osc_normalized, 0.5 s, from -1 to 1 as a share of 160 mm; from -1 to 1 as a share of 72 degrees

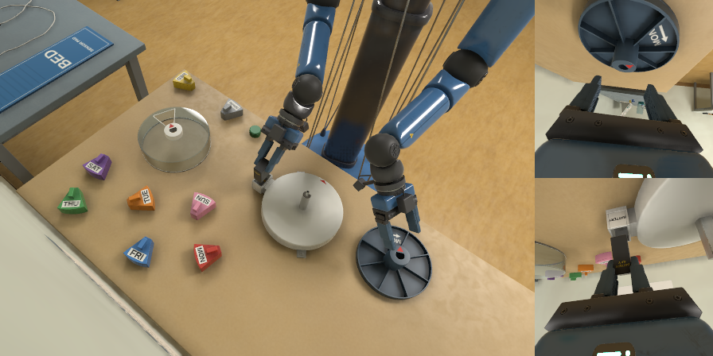R 465 -234 899, 68 -24 -70, 33 94 0, 26. L 547 146 909, 47 54 -69, -78 62 -4, 76. Base. Camera 966 -111 1677, -51 -11 -85, -32 95 7

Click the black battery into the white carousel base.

[-0.013, 0.012, -0.025, -0.018, -0.061, 0.001, 0.99, 0.061, 0.017, -0.039, 0.106, -0.043, -0.002, -0.62, 0.000, 0.000, 0.000]
